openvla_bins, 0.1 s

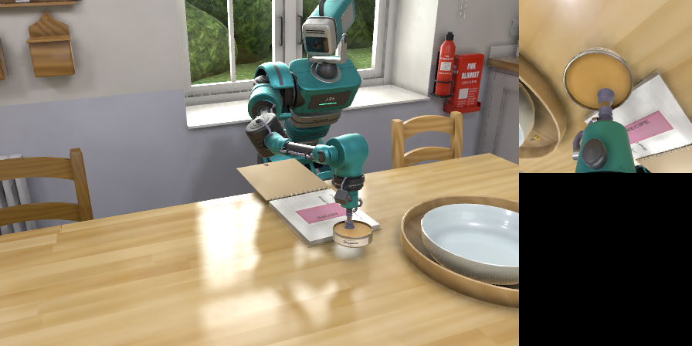R 208 126 1109, 6 96 28, -99 3 12, 0. Camera 606, -2 -92 -38

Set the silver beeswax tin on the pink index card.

126 118 132 128 128 128 0
